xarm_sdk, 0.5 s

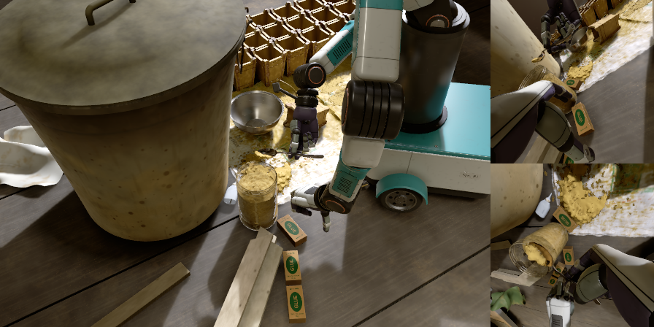R 308 222 211, 0 99 -12, -2 -12 -99, 0, tips 15 41 121, 24 54 121, 6 55 122, -8 29 64, -17 31 56. L 241 345 117, 0 0 -100, -76 65 0, 93, tips 15 10 122, 24 -103 119, 7 -105 122, -9 -31 78, -18 -32 70. Camera 184 1193 1204, 18 -67 -72, -98 -21 -4
right.set_servo_cartesian([307.7, 221.9, 211.3, -97.0, 1.2, -0.1])
right.set_gripper_position(0)
right.move_thumb(15.4, 41.3, 120.6)
right.move_index(24.3, 53.8, 120.9)
right.move_middle(5.9, 55.0, 122.2)
right.move_ring(-7.9, 29.0, 64.0)
right.move_little(-17.2, 30.9, 56.4)
left.set_servo_cartesian([241.0, 345.3, 117.5, -179.8, 0.1, -130.3])
left.set_gripper_position(850)
left.move_thumb(15.1, 9.9, 122.1)
left.move_index(23.9, -103.1, 118.9)
left.move_middle(6.6, -105.4, 122.4)
left.move_ring(-8.6, -31.4, 78.1)
left.move_little(-18.1, -32.0, 69.9)

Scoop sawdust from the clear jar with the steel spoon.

right.set_servo_cartesian([312.4, 290.3, 238.2, -95.1, 20.3, -0.4])
right.move_thumb(16.3, 51.3, 116.2)
right.move_index(22.6, 48.8, 119.2)
right.move_middle(6.1, 51.0, 120.5)
right.move_ring(-8.2, 29.2, 63.1)
right.move_little(-17.0, 31.0, 57.4)
left.set_servo_cartesian([241.0, 345.3, 117.7, -179.8, 0.1, -130.2])
left.move_thumb(14.9, 9.7, 122.0)
left.move_index(24.1, -103.7, 119.2)
left.move_middle(6.6, -105.0, 122.6)
left.move_ring(-8.9, -31.4, 77.2)
left.move_little(-17.8, -32.3, 70.0)
